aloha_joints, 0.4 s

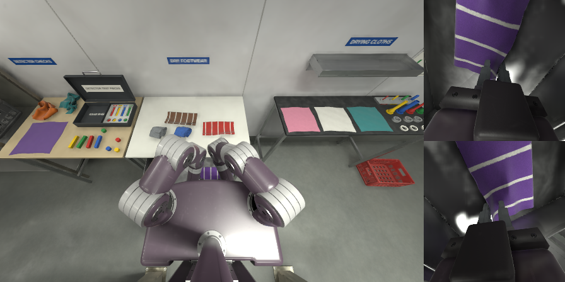R joints -35 91 34 87 8 -50 -54, 264 -76 763, 32 10 -94, 94 -13 31, 20. L joints -31 74 68 59 7 -41 -59, 263 89 763, 31 -9 -94, -94 -13 -30, 20. Torso joints 920. Base. Head 0 60. Camera 9 0 1778, 50 0 -87, 0 -100 0
[-0.538, 1.298, 1.191, 1.032, 0.125, -0.709, -1.023, 0.21, -0.609, 1.583, 0.587, 1.517, 0.139, -0.879, -0.951, 0.21, 0.920, 0.000, 0.000, 0.000, -0.001, 1.048]

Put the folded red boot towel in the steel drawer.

[-0.529, 1.231, 1.226, 1.096, 0.059, -0.707, -0.988, 0.33, -0.583, 1.532, 0.614, 1.578, 0.057, -0.885, -0.918, 0.31, 0.920, 0.000, 0.000, 0.000, -0.001, 1.048]
